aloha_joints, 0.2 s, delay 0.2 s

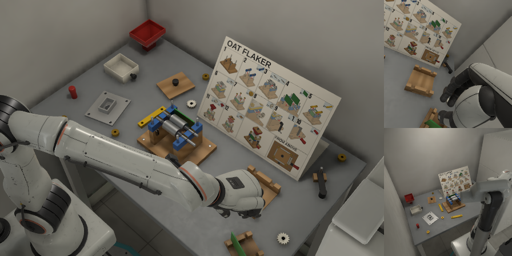R joints 63 -5 110 18 60 -78, 383 -390 1031, 2 1 -100, 95 -30 1, 18, tips 22 47 177, 34 86 178, 9 87 178, -14 57 94, -31 55 85. Torso joints 418. Base. Camera -110 -724 2101, 45 43 -78, 67 -74 -2
[1.107, -0.082, 1.928, 0.319, 1.056, -1.364, 0.13, 0.022, 0.047, 0.177, 0.034, 0.086, 0.178, 0.009, 0.087, 0.178, -0.014, 0.057, 0.094, -0.031, 0.055, 0.085, 0.418, 0.000, 0.000, 0.000]

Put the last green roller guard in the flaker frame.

[1.179, 0.027, 1.979, 0.442, 0.894, -1.446, 0.13, 0.021, 0.046, 0.177, 0.034, 0.086, 0.178, 0.009, 0.087, 0.178, -0.014, 0.057, 0.094, -0.030, 0.055, 0.085, 0.418, 0.000, 0.000, 0.000]
